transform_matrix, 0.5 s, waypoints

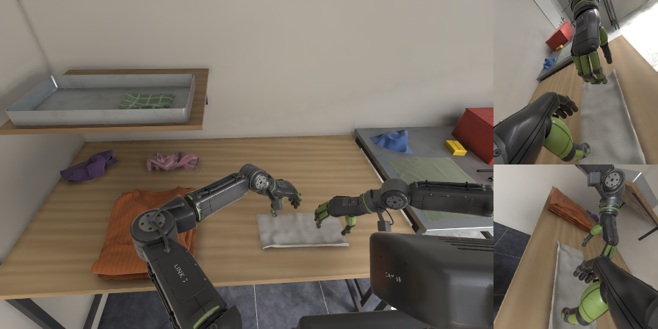R 442 -79 90, 3 9 -100, 40 91 9, 63, tips 15 8 124, 21 86 125, 4 86 125, -13 86 122, -28 88 109. L 525 56 91, 4 -8 -100, -40 91 -9, 63, tips 15 -8 124, 21 -86 125, 4 -86 125, -13 -86 122, -28 -88 109. Base. Camera -46 231 777, 76 -6 -65, -6 -100 1
right matrix: -0.915 0.403 0.028 0.442 0.404 0.911 0.085 -0.079 0.009 0.089 -0.996 0.090; gripper: 0.063; thumb: 0.015 0.008 0.124; index: 0.021 0.086 0.125; middle: 0.004 0.086 0.125; ring: -0.013 0.086 0.122; little: -0.028 0.088 0.109
left matrix: -0.918 -0.395 0.040 0.525 -0.397 0.914 -0.083 0.056 -0.004 -0.092 -0.996 0.091; gripper: 0.063; thumb: 0.015 -0.008 0.124; index: 0.021 -0.086 0.125; middle: 0.004 -0.086 0.125; ring: -0.013 -0.086 0.122; little: -0.028 -0.088 0.109
base: 0.000 0.000 0.000

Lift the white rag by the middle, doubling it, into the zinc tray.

right matrix: -0.997 0.072 -0.005 0.442 0.072 0.997 0.032 -0.021 0.007 0.031 -0.999 0.059; gripper: 0.064; middle: 0.004 0.085 0.125
left matrix: -0.998 -0.057 0.004 0.546 -0.057 0.998 -0.028 0.005 -0.002 -0.028 -1.000 0.060; gripper: 0.064; middle: 0.004 -0.085 0.125
